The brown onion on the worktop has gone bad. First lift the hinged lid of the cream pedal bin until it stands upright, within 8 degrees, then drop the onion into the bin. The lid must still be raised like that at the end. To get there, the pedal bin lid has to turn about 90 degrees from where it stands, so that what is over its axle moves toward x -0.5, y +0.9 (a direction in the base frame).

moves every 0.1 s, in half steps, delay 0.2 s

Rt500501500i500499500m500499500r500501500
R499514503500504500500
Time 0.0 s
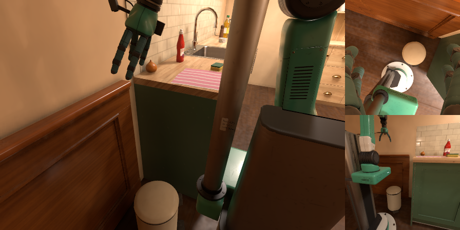C532 R471534374462593499507504600126t518426647i518574647m482574647r482426647e565490349

R499536507500510500500
R499566513503516501500t500503501i500495502m500495502r500505502
R499590518503522501500t500509503i500487504m500487504r500513504
R500608522503524501500t500505501i500493502m500493502r500507502
R499616524503526503500t500514503i500479504m500479504r500521504
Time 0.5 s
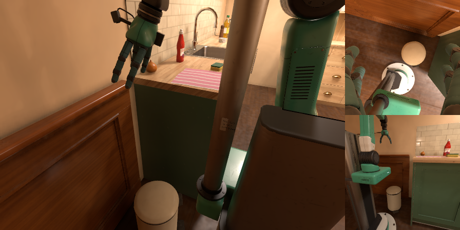C532 R471545376462592503517503599122t518430648i518569648m482569648r482431648e566490349

R501618523503526503500t500500499i500499500m500499500r500501500
R503616523503524503500t500514502i500480502m500480502r500520502
R503618523501524502500t500497499i500505498m500505498r500495498
R505618524500524504500t500511501i500486500m500486500r500514500
R507616523499522503500t500495498i500512497m500512497r500488497
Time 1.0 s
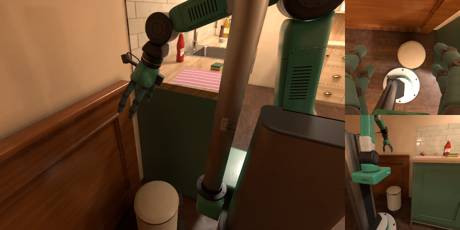C532 R471574382462592513537502593092t518443650i518551651m482551651r482449651e562491350

R509616522499522503500t500495497i500513496m500513496r500487496
R509618522496522501500i500514496m500514496r500486496
R509618522494520502500t500497498i500505497m500505497r500495497
R513616523493518503500
R515616522493518503500t500502499i500498499m500498499r500502499
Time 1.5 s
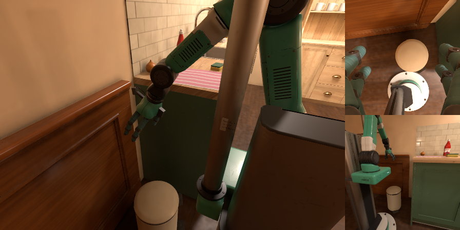C532 R473600387463591518552505585110t518437647i518563648m482563648r482437648e552494355

R517616521491520504500t500502500
R517616521488518503500t500502500i500499500m500499500r500501500
R521618520486518503500t500504501i500495501m500495501r500505501
R523616519484518504500t500511501i500483502m500483502r500517502
R526614517483518505500t500504501i500491501m500491501r500509501
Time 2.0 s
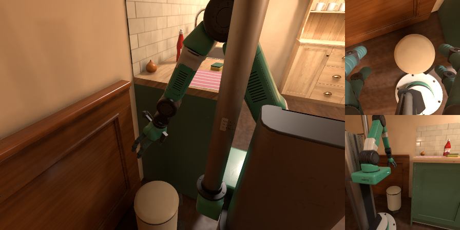C532 R477629392464592516565513575106t518439647i518561646m482561646r482439646e533503366

R530616516483518505500t500516501i500475500m500475500r500525500
R534616514481518506500t500498499i500500499m500500499r500500499
R539614510481520506500t500494499i500507499m500507499r500493499
R543610506480520508500t500493499
R548610502478520509500t500501499i500506499m500506499r500494499
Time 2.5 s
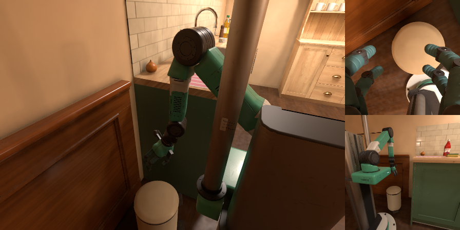C532 R484658396462592508575526561076t518450648i518543648m482543648r482457648e517523384

R553608498478522511500t500503499i500501499m500501499r500499499
R560604493479524513500t500504500i500500499m500500499r500500499
R568600488479526513500i500499500m500499500r500501500
R575596483480528514500
R575588478484530515500t500504500i500493500m500493500r500507500
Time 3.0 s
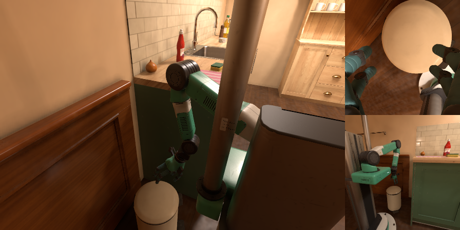C532 R497685395454589499581543540088t518448647i518552646m482552646r482448646e512552406

R574582475486532514500t500513500i500480500m500480500r500520500
R560566478490528513500t500504500i500492500m500492500r500508500
R546550481493522509500t500514499i500480498m500480498r500520498
R527528491496512506500t500493500i500510500m500510500r500490500
R511512496499506503500
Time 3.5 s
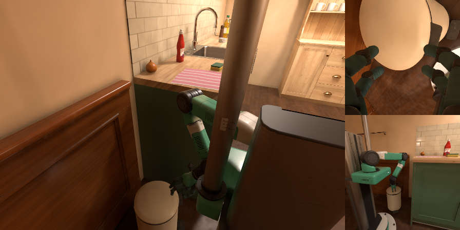C532 R513704390444583501582556513066t518457647i518539647m482539647r482461647e523588425

Rt500490500
hold
hold
R502522499499500503500t500497500i500504500m500504500r500496500
R502546499500500504500
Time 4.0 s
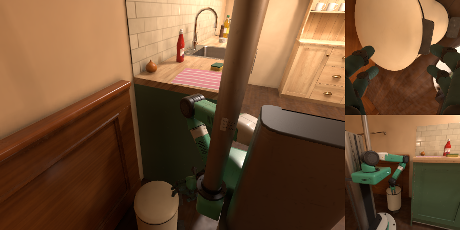C532 R516707389442582502581557509081t518451647i518549647m482549647r482451647e527596427

R502572499499502509500
R497580499500502511500
R487570505500502511500
R471548514500500511500
R462522519499500509500
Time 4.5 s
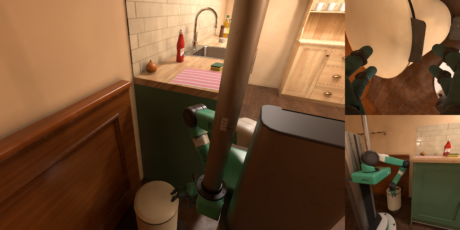C532 R515720389437578503578562508087t518448647i518552647m482552647r482448647e531609427

R466504518498500505500
R476484516
R485468510
R491454506499502498500
R493442505499502496500
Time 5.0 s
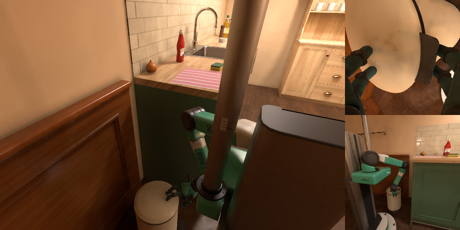C532 R508722393434575502575566508087t518448647i518552647m482552647r482448647e529610425

R489432504498502494500
R484424502500502494500i500498500
R476416499501502493500
R470410499501502493500i500497500
R461406499501502493500m500499500
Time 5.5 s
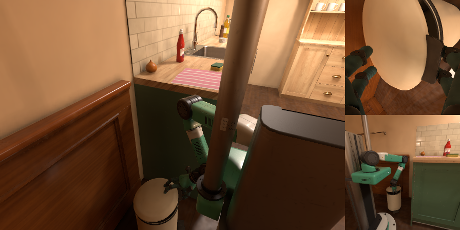C532 R505707394437577503577563506089t518448647i518554647m482553647r482448647e524596425

R454406499501502493500i500497500
R447406496503500492500i500497500
R440412496506500493500i500497500
R431416495507502495500i500497500
R427422495507502495500
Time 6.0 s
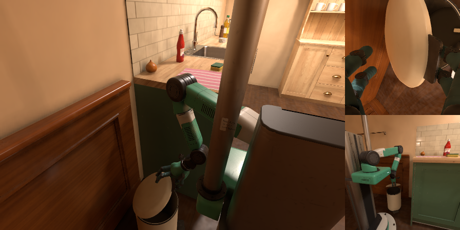C532 R495684393442581505581558506088t518448647i518553646m482552647r482448647e512567413

R420428493507502495500i500497500
R415434493507500495500
R411442493507500497500
R407448494507500497500
R406458492507500497500
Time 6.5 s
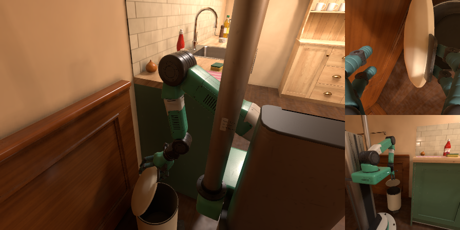C532 R476667392445583510584554508088t518448647i518552646m482552647r482448647e506541391

R409466493505500496500
R413474494503500497500
R419482496503498497500i500498501
R431488495
R447492497i500499501
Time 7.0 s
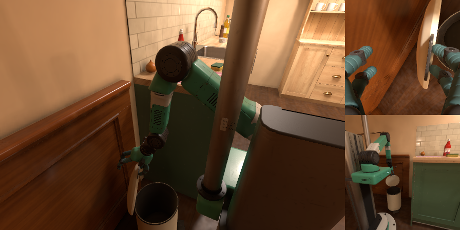C532 R454658391448584514585551510087t518448647i518551646m482552647r482448647e505532376

R471496499
Ri500501500
R500500500
R500500500
hold
R503490503501500497500
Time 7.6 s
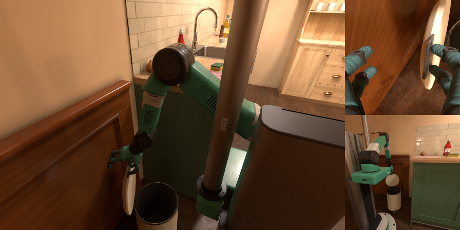C532 R445656390448584514585551512087t518448647i518551647m482552647r482448647e503533372

R511470511505498496500
R519444520506496493500t500499500i500501500m500501500
R527422530509496490500
R531406535510496487500i500502500r500499500
R533396539510494487500
R532394543508494488500
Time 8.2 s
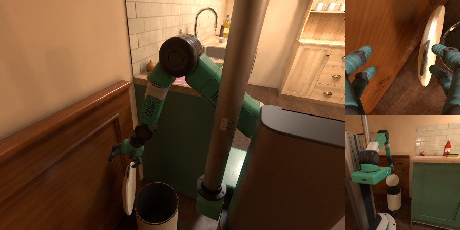C532 R448647394451586516587547515088t518448647i518551647m482552647r482448647e509525372

R529396546508494488500
R526396550510494487500t500499500m500501500
R524398555511494489500
R524400559509494490500
R522402560506494489500
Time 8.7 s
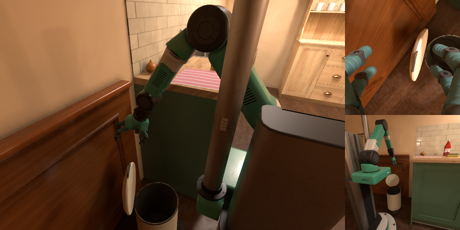C532 R456619406460589522591535524090t518447647i518553647m482553647r482447647e529507369

R521404563506494489500i500501500r500499500
R520406567507492491500
R521408574505492491500t500499500m500501500r500498500
R520414576505490491500
R517416579506490493500i500501500
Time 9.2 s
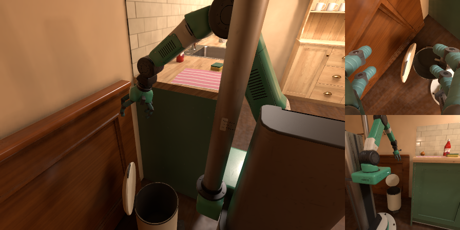C532 R462597420466591525592526530090t518447647i518553647m482553647r482447647e538502370

R520420582507488495500
R520426589507488497500t500499500m500501500
R523432594510488498500
R522436597513486499500i500501500r500499500
R522442599513486501500
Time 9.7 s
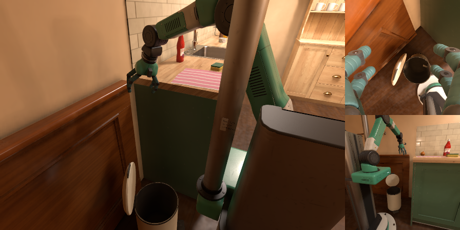C532 R467577439468591526589520540092t518446647i518554647m482554647r482446647e543502375

R524448603515484500500
R523456607516486502500
R524466609519486503500t500499500i500501500m500501500
R523476611521486504500
R522488614523486504500m500502500r500499500
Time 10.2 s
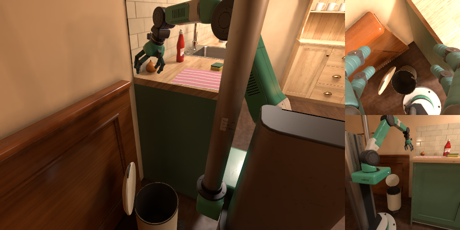C532 R473562467464587532583515554093t518445647i518555647m482554647r482445647e544508389

R522498614523486504500
R521506612523488504500t500499500i500501500
R522510608523490504500
R517510590520492503500
R513510570516494502500
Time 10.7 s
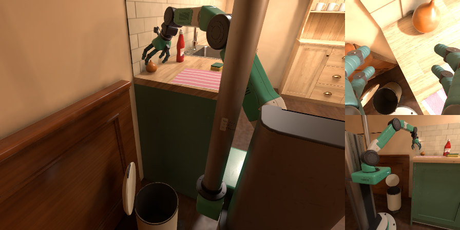C532 R479560495457579543576506565095t518444647i518555647m482556647r482444647e544518405

R507506545512496502500
R504502520
hold
hold
hold
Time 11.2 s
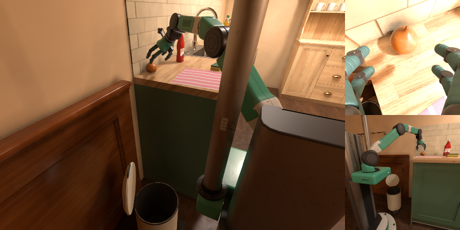C532 R481561508454574549573500569096t518443647i518556647m482556647r482444647e544524410

R490518513503500501500t500503500i500499500m500498500r500502500
R478536526504500505500t500507500i500493500m500492500r500508500
R468554539504500505500t500504500i500497500m500496500r500503500
R463558543504500505500t500503500i500497500m500497500r500503500
R464554540504500505500t500499500i500499500m500498500r500502500
R467550537t500504500i500493500m500492500r500509500
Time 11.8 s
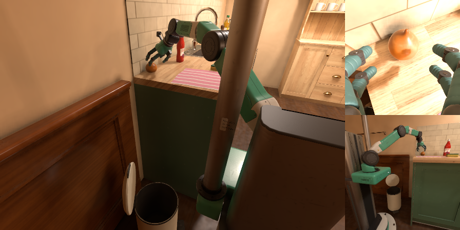C532 R477567512453572550573500569087t518449647i518552647m482551647r482449647e542529414

R475538529t500507500i500492500m500490500
R479530523t500511500i500490500m500489500r500511500
R488518513t500509500i500490500m500489500r500511500
Rt500507500i500489500m500488500r500512500
Rt500505500i500489500m500502500r500503500
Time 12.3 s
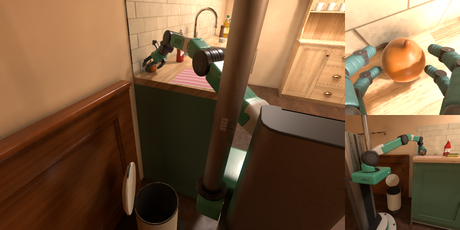C532 R470578520451571551573500569073t518455647i518544647m482542647r482457647e537546422

Rt500511499i500488499r500499499
Rt500512499i500500499
Rt500501500i500497499m500497499r500503499
R502498499t500503499i500489498m500489499r500509499
R506484493t500506498i500480496m500481497r500516498
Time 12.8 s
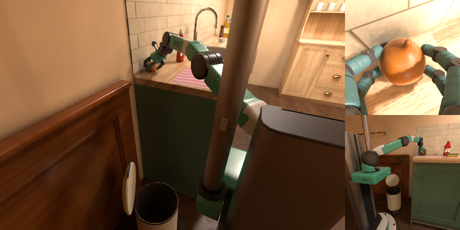C532 R470579521451570552573500569054t518466647i518535648m482541647r482461647e536548423

R511464485t500511497i500479495m500481497r500519497
R520440468499500496500i500481495m500483497
R523430454495500493500i500482496
R520428442492502490500
R517436439489502489500
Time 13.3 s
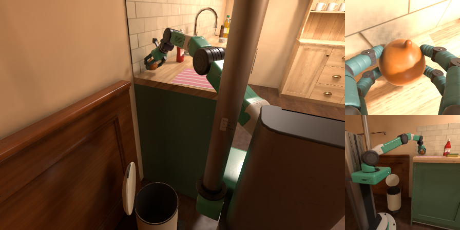C532 R472571517452571551573500569051t519466646i518533647m482538647r482462646e538537418

R512452448490502491500
R508468460491502493500
R504484477
hold
hold
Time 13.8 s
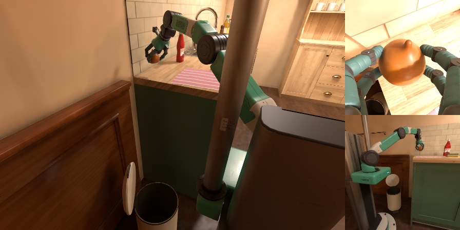C532 R476559505458578546574500567051t519466646i518533647m482538647r482462646e539529412

hold
R497498477499498498500
R494496453496496495500
R488494421495496493500
R484498405493494494500
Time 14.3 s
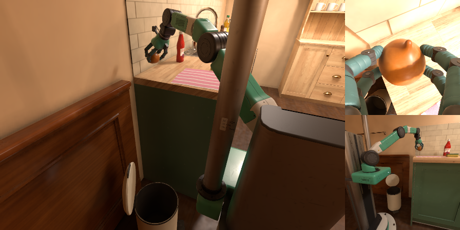C532 R475559502459579545573500568051t519466646i518533647m482538647r482462646e539528412

R482506391493492494500
R484514386495492493500
R486532389495492493500
R491548396496492495500
R494566405496492495500
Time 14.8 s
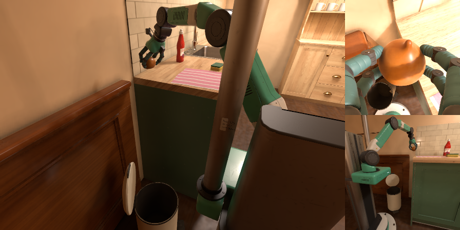C532 R471562475461583539569499572051t519466646i518533647m482538647r482462646e542509391

R499576410495492493500
R502584419495492493500
R504590425496494495500
R507594431496494495500
R506596433496494495500
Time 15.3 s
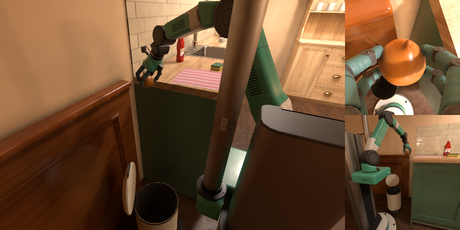C532 R471581453462586534564498577051t519466646i518533647m482538647r482462646e544503380

R508598439498494494500
R510598438499494496500
R510600440499494496500
R511600442497494497500
R512602444497494497500
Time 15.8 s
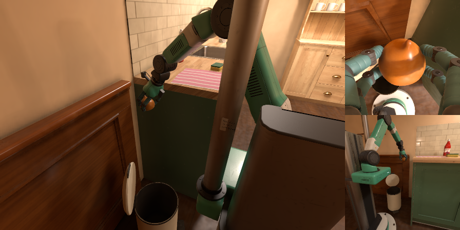C532 R472603439464588531561497579051t519466646i518533647m482538647r482462646e541503378

R514602443499494496500
R514602443499494496500
R512600444497494499500
R514604443497494499500
R514602443499494498500
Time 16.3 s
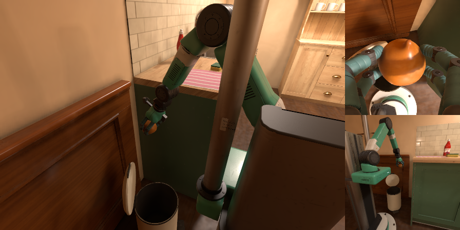C532 R475631423464589527556497583051t519466646i518533647m482538647r482462646e530511382

R514602443499492498500
R514602443497492499500
R516604444497492499500
R516602444498494501500
R516602442499494503500
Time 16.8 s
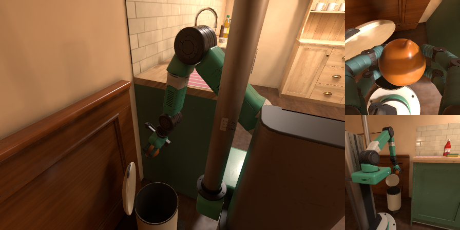C532 R478654411464590524552498586051t519466646i518533647m482538647r482462646e518522385

R516602442499492503500
R515602447498492501500
R514606454498494501500
R509608468497496499500
R505612481
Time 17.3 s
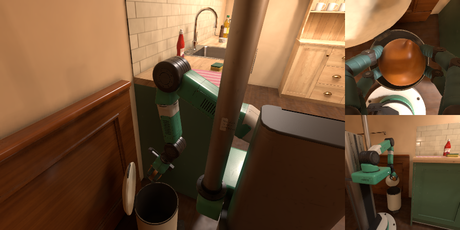C532 R482679397462590521546499589051t519466646i518533647m482538647r482462646e502545387

R503614492497498497500
R503616497
R502618499i501483496r501519496
R500616500499500498500
R500608500
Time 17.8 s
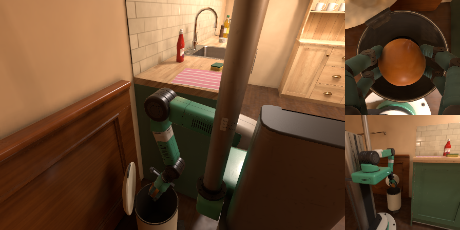C532 R483708393463591519545500589051t519466646i518533647m482538647r482462646e493574389

R502600499500500500500t500508499i500487498m500488499r500514498
R502582499501500502500t500503500i500495500m500496500r500505500
R500558500t500499500i500501500m500501500r500499500
R500530500t500497500i500503500m500503500r500497500
Rt500495500i500505500m500505500r500495500
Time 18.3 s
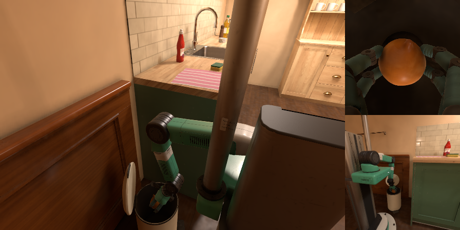C532 R483732393463591519545500589053t519465646i518534647m482539647r482462647e493600389

Rt500490500i500511500m500508500r500492500
Rt500493500i500509500m500504500r500495500
Ri500506499r500498500
R500498500t500495500i500506499m500504499r500496500
R499478498t500494500i500506500m500505500r500495500
